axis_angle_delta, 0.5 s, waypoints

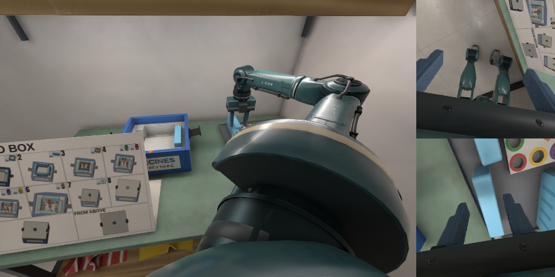R 260 -648 938, -1 -2 -100, -81 -59 2, 48. L 470 103 1190, 0 0 -100, 0 -100 0, 110. Base. Head -59 38. Camera 74 -74 1308, 41 -68 -61, -86 -51 0

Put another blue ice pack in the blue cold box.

right position: -2.7 3.7 -5.2; rotation: -0.10 0.08 0.99 0.9
left position: 0.0 0.0 0.0
base: 0.0 0.0 0.0
